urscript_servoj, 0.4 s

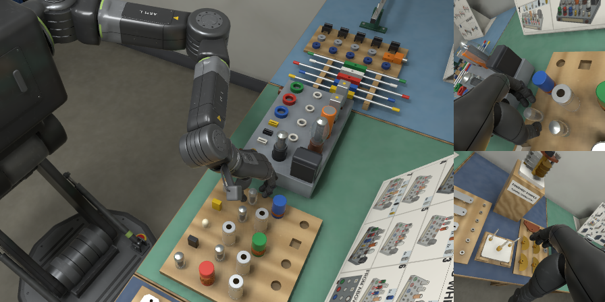R joints 116 75 -90 116 -104 85 -128, 444 -353 247, 0 0 -100, 98 -19 0, 96, tips 15 -12 123, 21 106 124, 4 106 125, -13 107 122, -28 104 102. L joints 83 32 -90 93 49 -101 113, 541 205 38, -1 0 -100, -58 -82 0, 33, tips 15 -23 124, 23 -71 126, 6 -71 125, -10 -40 66, -21 -39 59. Torso joints 301. Base. Camera 773 -259 807, -35 54 -77, 84 54 -1
servoj([2.0166, 1.3010, -1.5715, 2.0292, -1.8086, 1.4801, -2.2305]) # right
rq_move(0) # right
set_thumb([0.015, -0.012, 0.123]) # right
set_index([0.021, 0.106, 0.124]) # right
set_middle([0.004, 0.106, 0.125]) # right
set_ring([-0.013, 0.107, 0.122]) # right
set_little([-0.028, 0.104, 0.102]) # right
servoj([1.4504, 0.5670, -1.5751, 1.6211, 0.8541, -1.7677, 1.9789]) # left
rq_move(166) # left
set_thumb([0.015, -0.023, 0.124]) # left
set_index([0.023, -0.071, 0.126]) # left
set_middle([0.006, -0.071, 0.125]) # left
set_ring([-0.010, -0.040, 0.066]) # left
set_little([-0.021, -0.039, 0.059]) # left
set_torso([0.301])
set_base([0.000, 0.000, 0.0000])

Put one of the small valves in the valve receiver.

rq_move(199) # left
set_thumb([0.015, -0.029, 0.124]) # left
set_index([0.024, -0.064, 0.125]) # left
set_middle([0.006, -0.064, 0.125]) # left
set_little([-0.021, -0.039, 0.058]) # left
